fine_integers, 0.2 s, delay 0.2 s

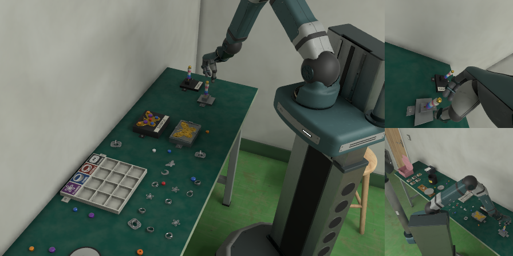R 116 -570 138, 0 -5 -100, 7 -100 5, 25, tips 15 7 124, 21 47 118, 5 47 115. Base. Camera 965 846 1083, -39 -70 -60, -89 45 6
11644,-57023,13801,30868,1098,44,2495,1490,735,12419,2087,4729,11796,504,4731,11512,0,0,0

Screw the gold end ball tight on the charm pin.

11643,-57025,13801,30868,1087,29,1555,1508,724,12413,1931,3626,10920,504,3831,10712,-1,0,-1
